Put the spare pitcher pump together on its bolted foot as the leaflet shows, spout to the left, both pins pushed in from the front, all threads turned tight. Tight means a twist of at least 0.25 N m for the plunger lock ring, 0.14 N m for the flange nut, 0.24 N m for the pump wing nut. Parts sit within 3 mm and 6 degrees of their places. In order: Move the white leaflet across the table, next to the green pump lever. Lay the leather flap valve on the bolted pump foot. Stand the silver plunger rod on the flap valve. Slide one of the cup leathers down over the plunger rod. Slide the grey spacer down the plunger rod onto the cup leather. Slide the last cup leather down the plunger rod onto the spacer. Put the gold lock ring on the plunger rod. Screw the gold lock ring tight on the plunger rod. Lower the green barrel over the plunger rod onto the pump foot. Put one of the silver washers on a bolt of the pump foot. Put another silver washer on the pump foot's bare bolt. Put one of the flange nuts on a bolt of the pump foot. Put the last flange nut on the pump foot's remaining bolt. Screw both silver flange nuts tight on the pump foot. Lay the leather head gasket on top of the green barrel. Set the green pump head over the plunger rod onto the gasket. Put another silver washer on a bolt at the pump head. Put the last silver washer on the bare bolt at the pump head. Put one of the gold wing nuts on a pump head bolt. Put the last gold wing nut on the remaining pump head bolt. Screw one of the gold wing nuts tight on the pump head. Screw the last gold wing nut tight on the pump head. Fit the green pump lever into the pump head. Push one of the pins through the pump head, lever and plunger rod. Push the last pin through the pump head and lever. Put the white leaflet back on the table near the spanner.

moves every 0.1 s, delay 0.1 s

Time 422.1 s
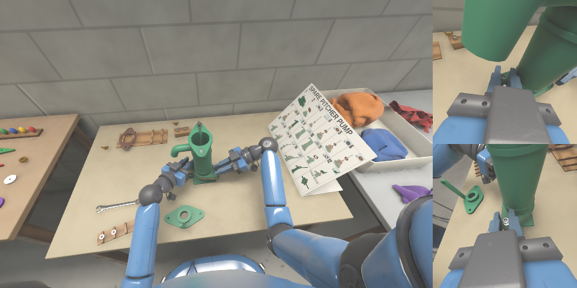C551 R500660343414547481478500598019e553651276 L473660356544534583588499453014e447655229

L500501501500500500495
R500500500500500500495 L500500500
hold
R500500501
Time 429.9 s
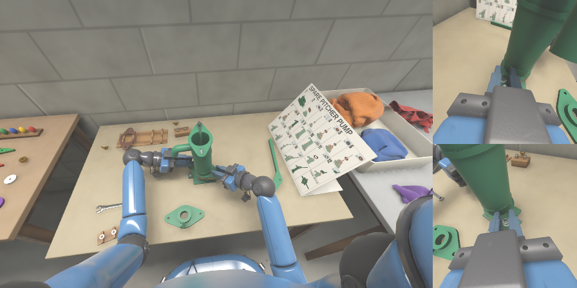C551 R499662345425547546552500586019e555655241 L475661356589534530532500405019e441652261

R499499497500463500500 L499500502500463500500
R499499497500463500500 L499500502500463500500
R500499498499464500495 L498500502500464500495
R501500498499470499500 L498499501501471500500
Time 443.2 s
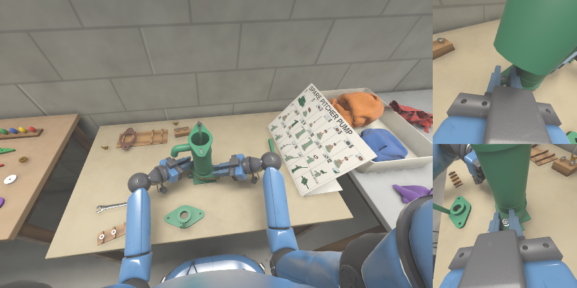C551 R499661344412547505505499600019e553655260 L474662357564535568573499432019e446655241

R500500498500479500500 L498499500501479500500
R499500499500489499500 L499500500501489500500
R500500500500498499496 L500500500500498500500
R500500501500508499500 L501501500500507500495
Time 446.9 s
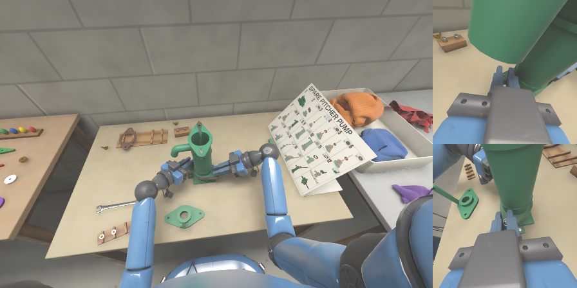C551 R499662343412547497496500600012e553653270 L474661357558534574579499438012e447656233

R500501504499537500497 L502501499500537500497
R500501504499537500497 L502501499500537500497
R501502504500537500497 L502501498501536500497
R502502503500535500510 L501501498501535500507
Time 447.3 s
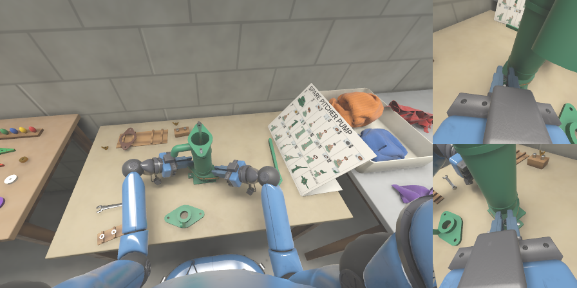C551 R499662345424548544550500587012e554656246 L475661356589534532534500406012e442653257

R502501502500528500507 L501500498500529500500
R501501501500520501500 L500500499500520501500
R500500501500510501500 L500500500500510501500
R499500500500501500500
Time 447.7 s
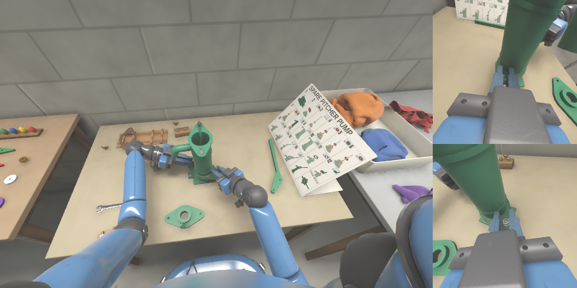C551 R500662345446547570579500561019e560654232 L475661355594534496496500400019e437645278

R499500499499492500500 L500500500500492500500
R499500499499484500500 L500500501500483500500
R498500499500474500500 L500500502500474500500
R498500497500467500500 L500500503500467500500
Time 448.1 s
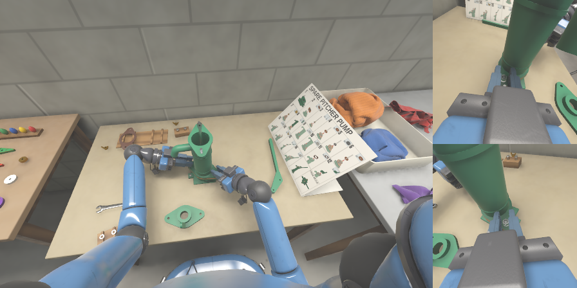C551 R499662345432548555563500578019e556655237 L475661356592534517519500402019e439649268

R498499497500464500500 L499500502500464500500
R499499497500462500500 L499500502500463500500
R500499497500462500500 L499500502500463500500
R500500497499464500495 L498500502501464500495
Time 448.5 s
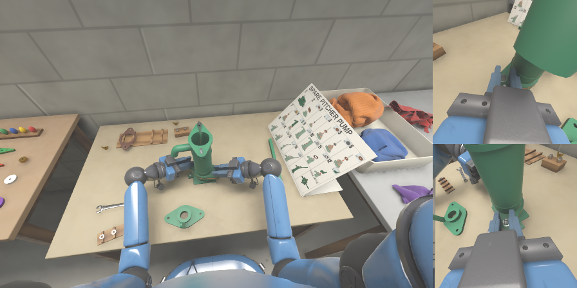C551 R499662344413547517519499598019e553655254 L475662357573535559563499422019e444655248

R500500498499471500500 L498499501501471500500
R500499499499479500500 L498499500501479500500
R500500500500489499495 L499499500501489499495
R500500500500498499500 L500500500500498499500
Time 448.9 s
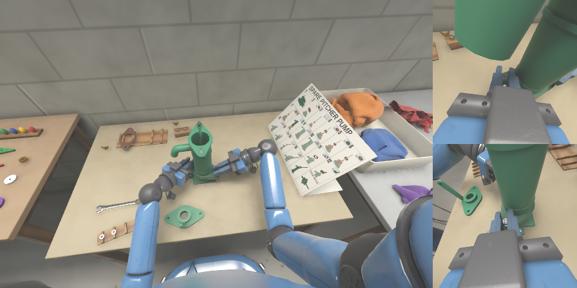C551 R499661343414547481478500598013e553651276 L474661357545534583588500453013e447655229

R500500502500508499500 L501500500500507500496
R499501502500517500500 L501501500500516500500
R499501503500527500497 L502501500500526500500
R499501504500534499497 L503501499500533501500
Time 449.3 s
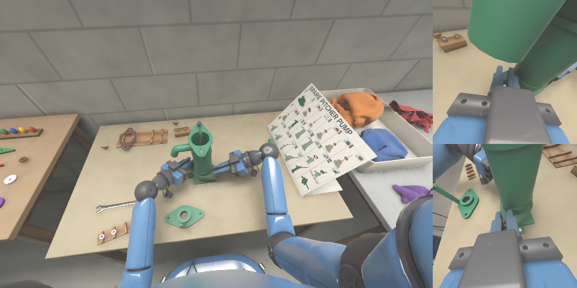C551 R499662343412547502502500600012e553654265 L474661357563534570574499433012e446656238

R500501504500537499497 L503501499500536501500
R500502504500538500497 L503501499500537500500
R501502504500538500497 L502501499500537500500
R501502503499536500510 L501501498501535500510
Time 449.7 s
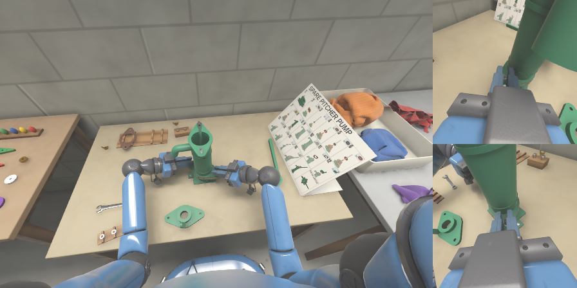C551 R499662345424548544550499587012e554656246 L475661356589534532534499406012e442653257

R501501502499528501507 L501500499501528500507
R501501501500519501500 L500500499500520500500
R501501501500511501500 L500500500500511500500
R500501500500502500500 L500500501500502500500
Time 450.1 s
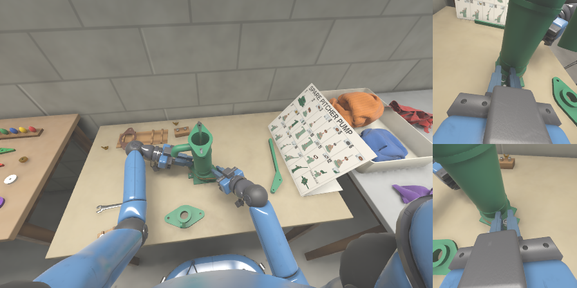C551 R500662345446547569579500562019e560654233 L475661355594533496496500400019e437645279

R499499499500492500500 L501500500500492501500
R499499499500484500500 L500500500500483501500
R498499498499475500500 L500500502500474500500
R498500497499467500500 L500500503500466500500
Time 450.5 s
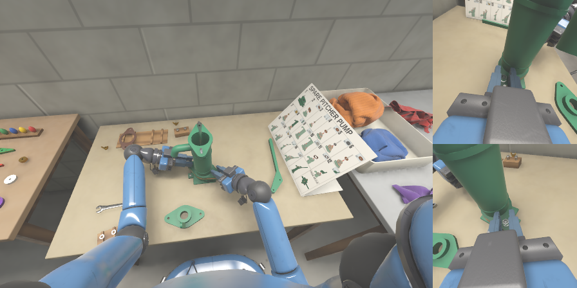C551 R499662345432548555563500577019e557655237 L475661356592534517519500402019e439649268

R498499498500463501500 L500500503500463500500
R499499498500462501500 L499500502500463500500
R500499497500463500500 L499500502500463499500
R500500497500464500495 L498500502501465499495
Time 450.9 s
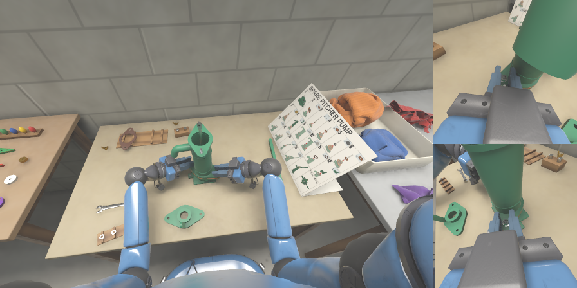C551 R499662344412547511512500599019e553655260 L474662357568535564569499427019e446655241

R500500497500471500500 L498499501501471500500
R500499498500479499500 L498499500501479500500
R500500499499489499500 L499499500501489500500
R500500500499498499500 L500500500500498500495
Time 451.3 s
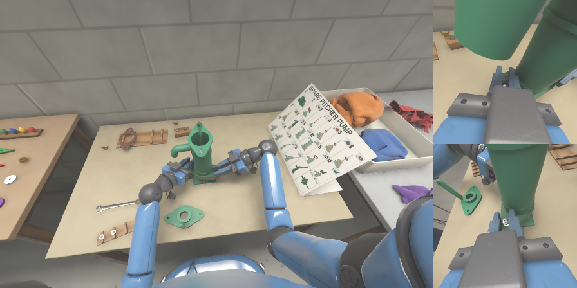C551 R499662343414547481479500598019e553651276 L474661357544534583588500453014e447655229

R499500500500508500500 L501501500499508500500
R499500501500516500495 L501501500500516500500
R500501502500526500495 L502502499500525500500
R500501504500534500500 L502502499500533500497
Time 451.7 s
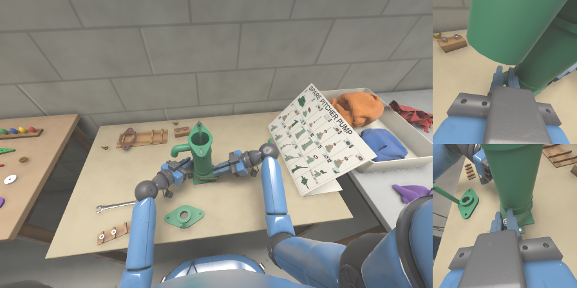C551 R499662343412547496496500600013e553653270 L474661357558534574579499439012e447656233

R500501504500537499500 L502502499500537500497
R500502504500537499497 L502502498500537501497
R501502504500536500497 L502502498500537501497
R502502503500535500510 L501501498500535500510
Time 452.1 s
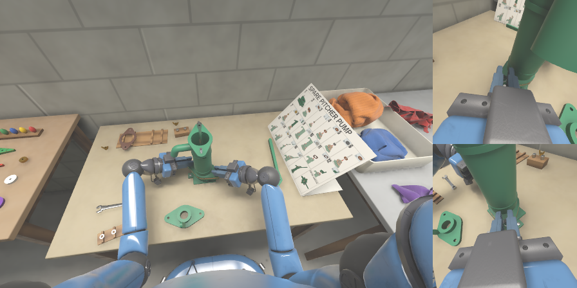C551 R499662345427547550556500583012e555655240 L475661356591534525527500404012e440651264

R502501502500528500507 L500501498500528500507
R501501501500520501500 L500501499500520500500
R501500500499510501500 L500499500500510500500
L500499500500503501500
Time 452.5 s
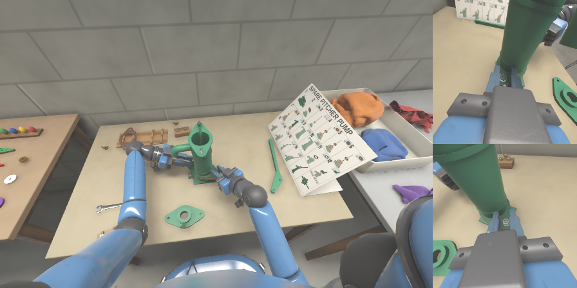C551 R500662345446547570579500561022e561654232 L475661355594533495495500400022e437644279

R500499500500500500500
L500499500
hold
hold
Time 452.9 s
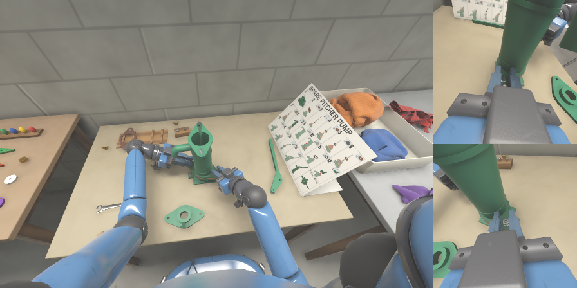C551 R500662345446547570579500561019e561654232 L475661355594534495495500400019e437644280

hold
hold
R499500499500492500500 L500500500500492500500
R499500499500483500500 L500500501500483500500
R498500499500475500500 L500500502500474500500
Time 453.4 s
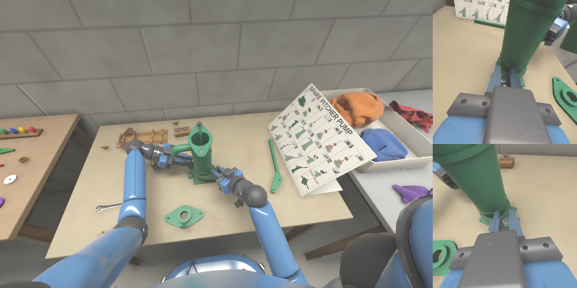C551 R500662345441548565574500567019e558654234 L475661355594534503504500400019e438647273

R498500498500467500500 L500500503500467500500
R498499497500463500500 L500500502500464500500
R499499497500463500500 L499500502500463500500
R500500497500463500500 L499500502501463500500
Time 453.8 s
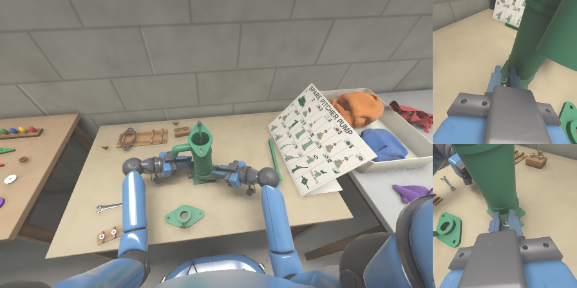C551 R499662344417547529532500595019e554655254 L475662356581535548551499414019e445655248

R500500497499464500495 L498500502501464500495
R500499498499471500500 L498500501501471499500
R500499499500479500500 L498499500501479499500
R500500499500489499495 L499499500500489500495
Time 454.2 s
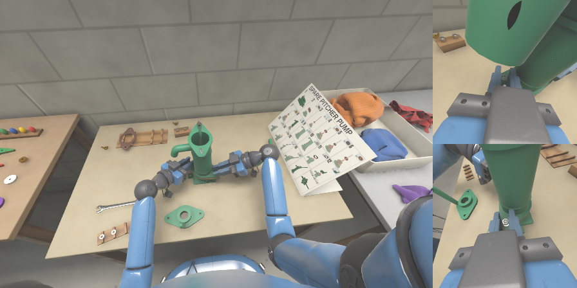C551 R499662343412546490489500599017e553653271 L474662357552534578583500445014e447655232

R500500500500498499495 L500500500500498500500
R500500502500508499500 L501500500500508500500
R500501502500517499500 L501501500500516500500
R499501503500527500497 L502501500500526500497
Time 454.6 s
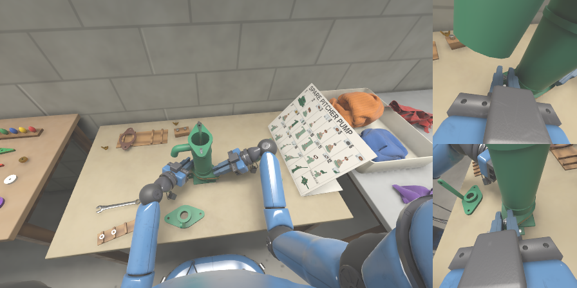C551 R499662343413547488486500599012e553653270 L474661357551534579584500446012e447656233

R500501504500534500497 L502501499500533500497
R500501504500537500497 L503501499500536500505
R500502504499538500497 L502501499500537500500
R501502504499537500497 L502501498501537500500
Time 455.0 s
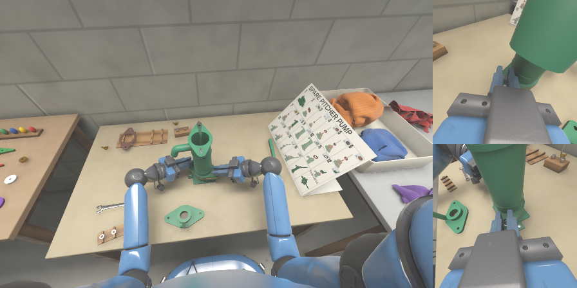C551 R499662344416547526530500595012e553656252 L474661357580534550553499415012e444655250

R502502503500536500510 L501501498501535500510
R502501502500529500507 L501500499500529500507
R501501501500520500500 L500500499500520501500
R501500500500510501500 L500500500500510501500
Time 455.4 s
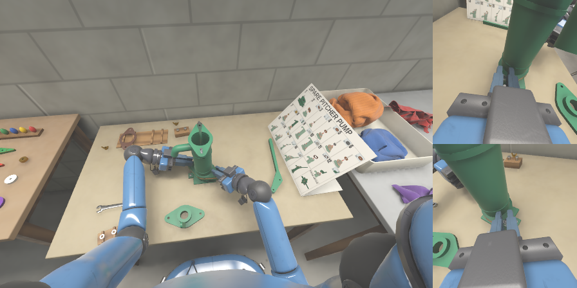C551 R500662345443547567576499565018e560654233 L475661355594533500500500400012e437645279

R500498500500502501500 L500499500500501500500
R499499499500493500500 L500499500500492500500
R499500498500484500500 L500500501500484500500
R498500499499474500500 L500501502500474500500
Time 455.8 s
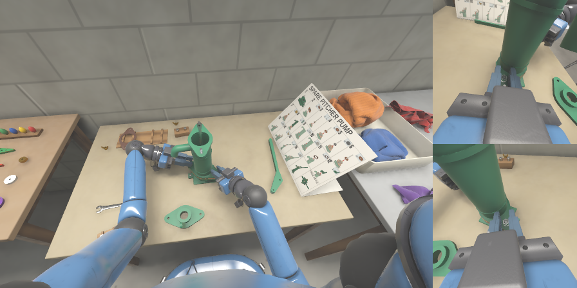C551 R500662345441547566574500567019e558654234 L475661355594534503503500400019e438647274

R498500498499466500500 L500501503500466500500
R498499497500463500500 L499500502500463500500
R499499497500463500500 L499499502500463500500
R500499497500463500500 L499499502500463500500
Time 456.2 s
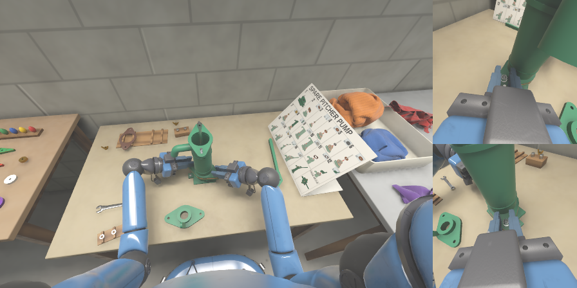C551 R499662344419548534539500592019e554656247 L475662356584534543545499411019e443654254

R500499497500464500495 L498500502500465500495
R500499498500471500500 L498500501501471500500
R500500499499479500500 L498499500501479500500
R500500499499489499500 L499499500501489500500
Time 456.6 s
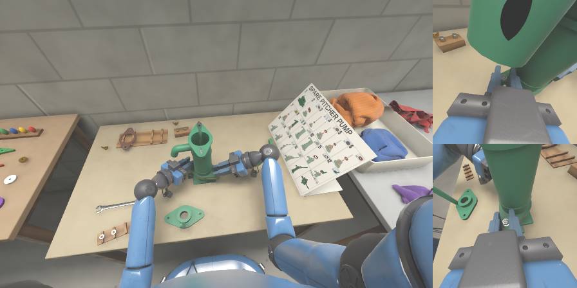C551 R499662343412547490489499599019e553653271 L474662357552535578583500445019e447655232

R500500500500498499495 L500500500500498500500
R499500501500508500500 L501501500500508500495
R499500502500517500497 L501501500500516500500
R499501503500526500500 L502502500500526500500
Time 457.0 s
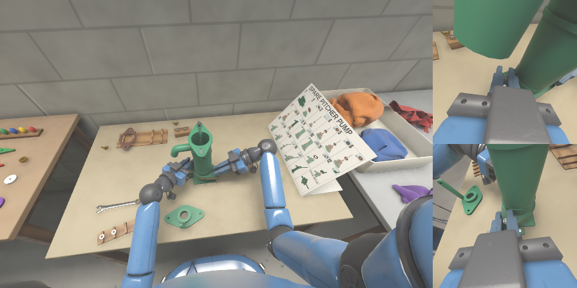C551 R499662343413547485483500599013e553652274 L474661357548534581586500449013e447655231

R499501504500533500497 L503502499500533500500
R499501504500537499497 L503502499500536500497
R500501504500537499497 L502501499500537500497
R500502504500537500505 L502501499500537500497
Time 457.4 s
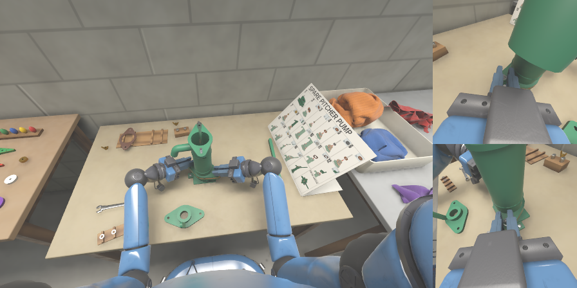C551 R499662344416548527530500595012e553656252 L474661357579534550554500416012e444655250

R501502503500535501510 L501501498500536500510
R501501502500528501507 L501501499500529500507
R501501501500520501500 L500500499500520500500
R500500501500510501500 L500500500501510501500
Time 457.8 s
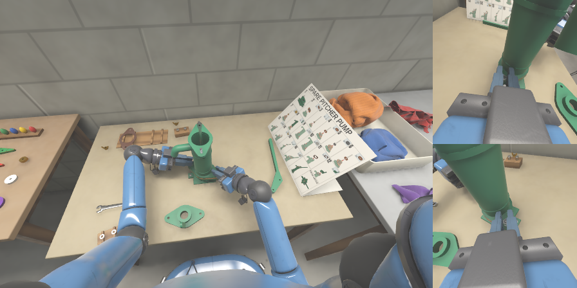C551 R500662345441547565574499568019e559654234 L475661355594533503504500400012e438646276

R500499500500502500500 L500500500501501501500
R500499499500493500500 L500500500500492500500
R499499498500484500500 L500500501500484500500
R498500498499474500500 L501500502500474500500
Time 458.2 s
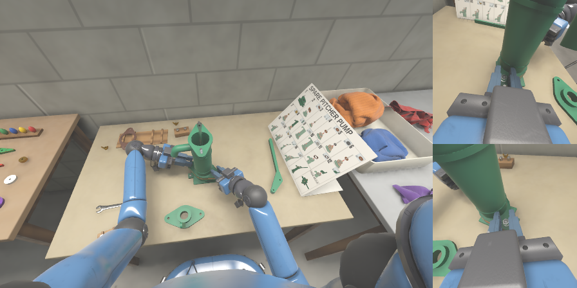C551 R500662345441547566574500567019e558654234 L475662355594534503503500400019e438647274

R498501498499466500500 L500500502500466500500
R498499498500463501500 L499500502500463500500
R499498497500463501500 L499500503500463500500
R499499497500463500500 L499500502500464500500
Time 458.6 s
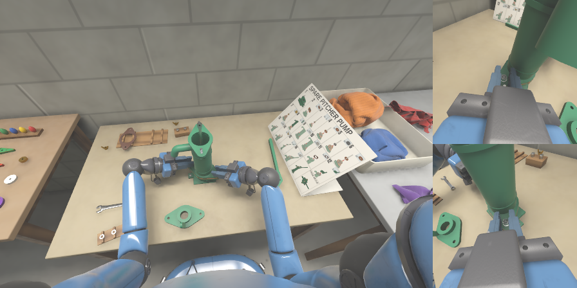C551 R499662344416547529533500595019e554655254 L475662356580535548552500414019e445655248

R500500497500464499495 L498500502500465500495
R500500498500471499500 L498499501501471499500
R500500499500479500500 L498499500501479499500
R500500499499489500495 L499500500501489500500
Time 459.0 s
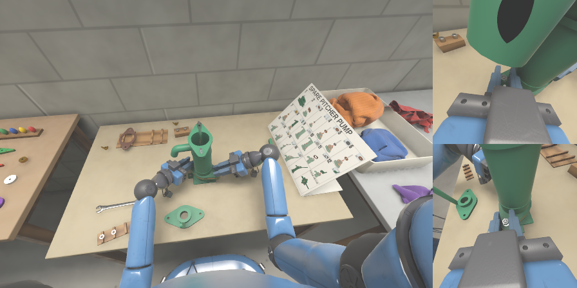C551 R499662343412547490489500599017e553653271 L474662357552534578583500444019e447655232

R500500500499498499495 L500500500500498500495
R500500502500508499500 L501501500499507500495
R500500502500517500500 L501501500500516500500
R500500503500527500497 L502501500500526500500
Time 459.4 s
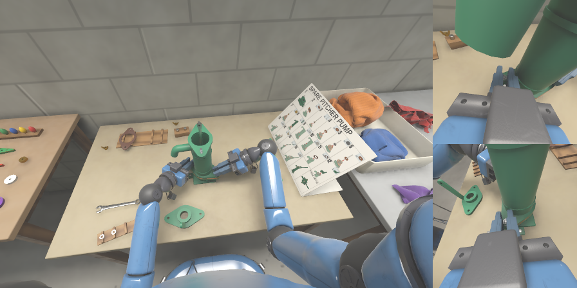C551 R499662343413547485483501599012e553652274 L474661357548534581586499449013e447655231

R500501504500534499497 L503501499500533500497
R500501504500536499497 L503501499500536500497
R501501504500536500505 L502501499501537501497
R501501504500537500500 L502501499501537500497
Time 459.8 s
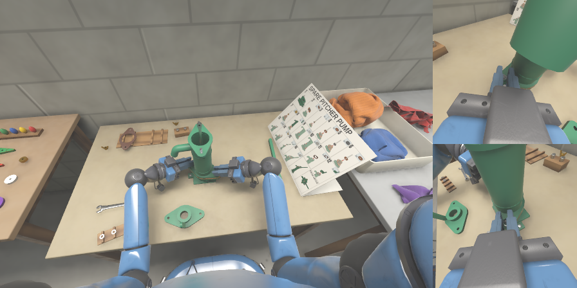C551 R499662344418548533537500593012e554656246 L474661356583534544547499412012e442653257

R502501503500535500510 L502501498500536500510
R502501502500528500507 L501500499500529500507
R501501501500520501500 L500500499500520500500
R500500500500510501500 L500499500501510500500
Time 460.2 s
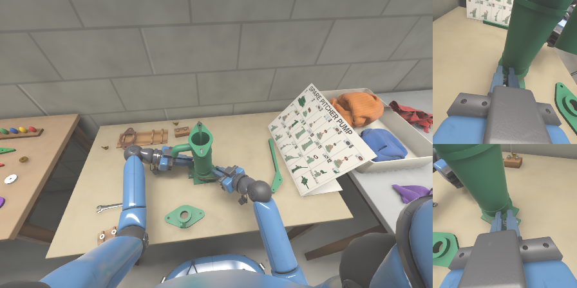C551 R500662345441548565574499567016e559654234 L475662355594533504504499400018e438646276

L500499499
hold
hold
hold
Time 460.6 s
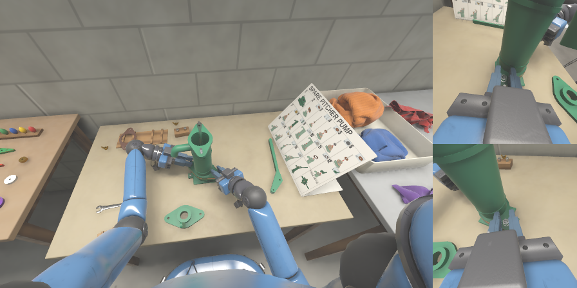C551 R500662345447547570580500561019e561654232 L475661355594533496495500400019e437644280

hold
hold
hold
R499500499500492500500 L501500500500493500500
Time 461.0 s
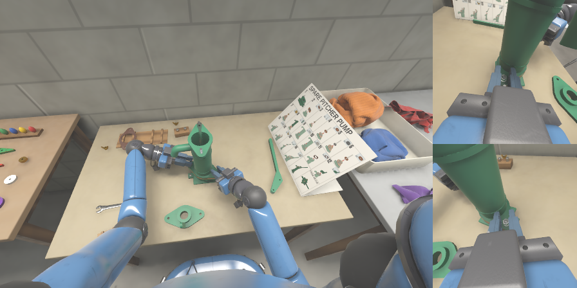C551 R500662345446547570579500561019e561654232 L475661355594533496495500400019e437644280

R499501499499483500500 L501500501500484500500
R499500499499474500500 L500500502500474500500
R498500498500467500500 L499500503500466500500
R498499497501464500500 L499500503500463500500
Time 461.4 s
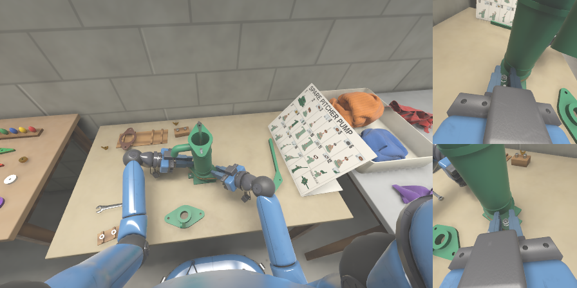C551 R499662345425548545552500586019e555655242 L475662356589534530532500405019e441652261

R499499497500463500500 L499500502500463500500
R500499497499463500500 L499500502500463500500
R500499497499464500495 L498500502500465499495
R500500498500471500500 L498499501500471499500
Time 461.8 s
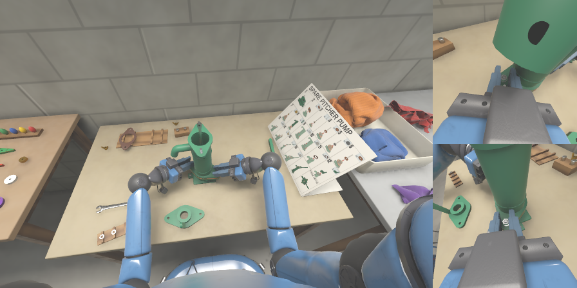C551 R499662343412547505505500600019e553655260 L474662357564535569573500432019e446655241

R500500499500479500500 L498499500501479500500
R500500499499489499500 L499499500501489500500
R500500500499498499500 L500500500500498500495
R500500501500508500495 L501501500500507500500
